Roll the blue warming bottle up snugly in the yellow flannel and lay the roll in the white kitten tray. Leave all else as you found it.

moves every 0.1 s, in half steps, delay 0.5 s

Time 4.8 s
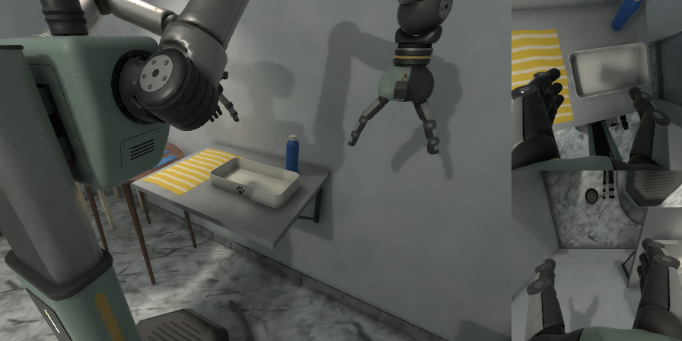C528 R571548373500600499412501547126t500425645i523574647m500574647r477574647e503454404 L474565480539590520566488426105t500562647i523439647m500439647r477439647e379468485

L577578542526526465500t500501499e528612521
L571572539524524467500e529610513
L559560532523522471500e535600501
L545546524518518478500
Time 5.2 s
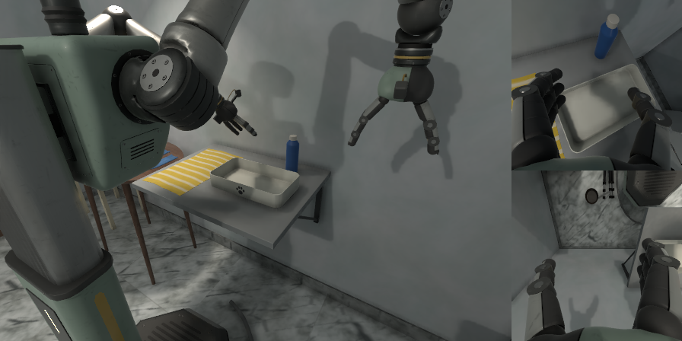C528 R571548373500600499412501547126t500425645i523574647m500574647r477574647e503454404 L493582488565572524545488412101t500560646i523442647m500442647r477442647e384486494

L531530514511512484500
L514512508506506491500
hold
L498496500
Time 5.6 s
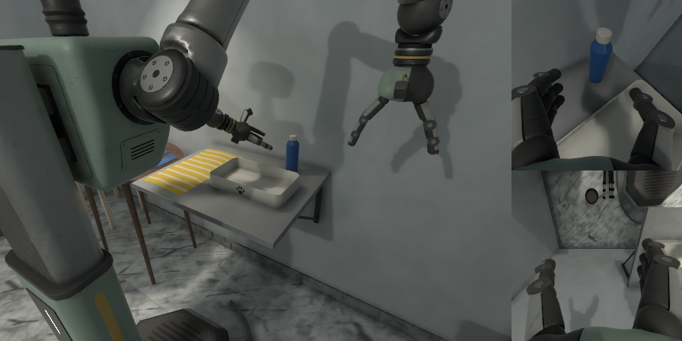C528 R571548373500600499412501547126t500425645i523574647m500574647r477574647e503454404 L512599497585548520525497403104t500561645i523440646m500440646r477440646e393513498

hold
L502500500t500498500i500502500m500502500r500502500
L519508503t500494500i500506500m500506500r500506500
L540516505t500491500i500509500m500509500r500509500
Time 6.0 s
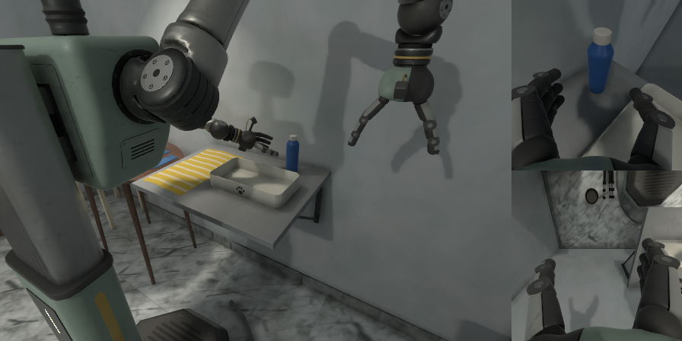C528 R571548373500600499412501547126t500425645i523574647m500574647r477574647e503454404 L517603499590541518519500402104t500561645i523440646m500440646r477440646e395520497

L558522503500502500500t500489500i500511500m500511500r500511500
L566526506i500511500m500511500r500511500
L560526507t500494500i500511500m500511500r500511500
L552520508t500495500i500512500m500512500r500512500
